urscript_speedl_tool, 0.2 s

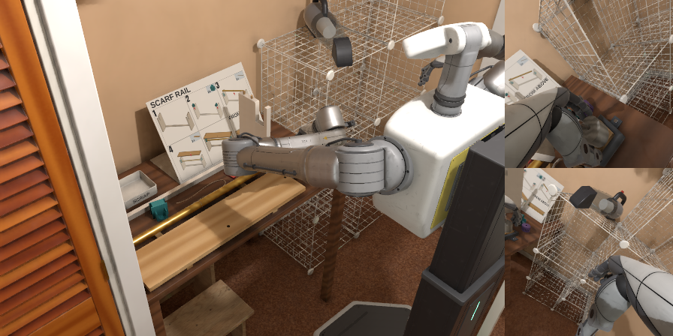R 636 867 1504, 0 100 0, -63 0 77, 104, tips 9 -10 133, 25 112 135, 7 113 135, -11 113 131. L 201 1044 1377, 0 100 0, 41 0 -91, 63, tips 12 -11 134, 25 -91 135, 7 -90 135, -12 -92 132. Base. Camera 1107, -1 63 78, 100 1 0

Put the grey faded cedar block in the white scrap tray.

speedl(in_tool([0.000, 0.000, 0.000, 0.00, 0.00, 0.00]), a=5) # right
rq_move(0) # right
set_thumb([0.000, 0.000, 0.000]) # right
set_index([0.000, 0.000, 0.000]) # right
set_middle([0.000, 0.000, 0.000]) # right
set_ring([0.000, 0.000, 0.000]) # right
speedl(in_tool([0.001, -0.002, 0.011, 0.00, 0.00, 0.00]), a=5) # left
rq_move(100) # left
set_thumb([0.000, 0.000, 0.000]) # left
set_index([0.000, 0.000, 0.000]) # left
set_middle([0.000, 0.000, 0.000]) # left
set_ring([0.000, 0.000, 0.000]) # left
set_base([0.000, 0.000, 0.00])
